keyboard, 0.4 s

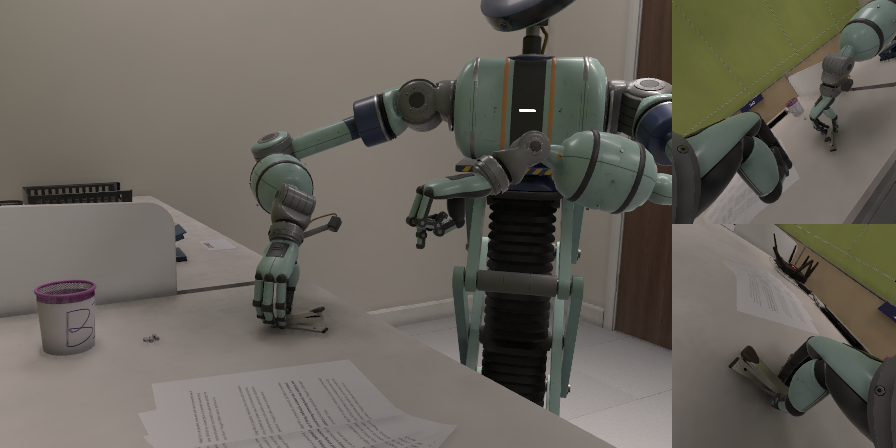R -93 387 1162, -1 100 -5, -28 -5 -96, 16, tips 16 29 125, 22 60 126, 5 59 126, -12 53 122. L 140 231 1081, -34 94 -5, 93 34 14, 0, tips 21 -44 80, 17 -47 124, 6 -44 74, -10 -40 66. Camera 403, 0 18 98, 100 -1 0

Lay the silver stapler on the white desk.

R> r13 z9 thumb 0 -6 0 index 0 7 0 middle 0 6 0 ring 0 7 0
